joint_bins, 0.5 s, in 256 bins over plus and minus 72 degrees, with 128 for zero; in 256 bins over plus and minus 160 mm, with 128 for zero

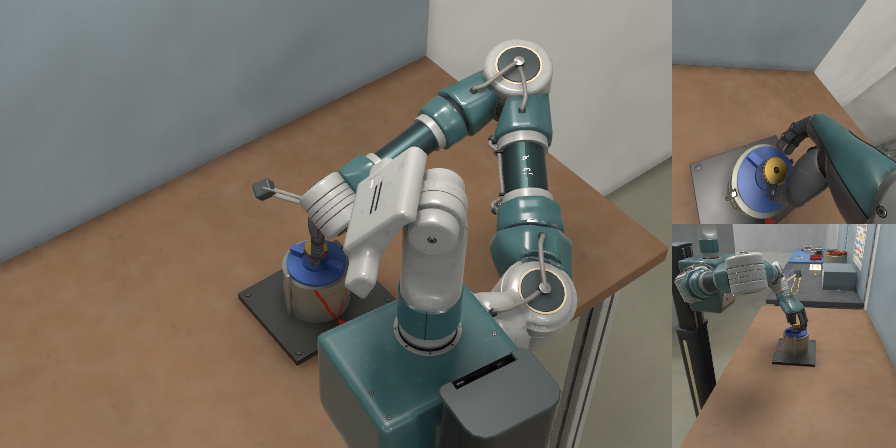R joints 110 33 -104 134 -109 101 -36, 427 -56 136, 11 13 -99, 74 -68 -1, 49, tips 12 7 124, 23 71 126, 6 70 125, -10 42 57, -22 41 51. Torso joints 659. Base. Camera -609 477 1420, 60 -32 -73, -49 -87 -1

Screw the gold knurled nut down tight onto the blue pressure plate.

134 122 121 115 138 126 114 247 130 110 127 128 143 127 128 143 128 128 128 133 128 128 132 128 128 128 128
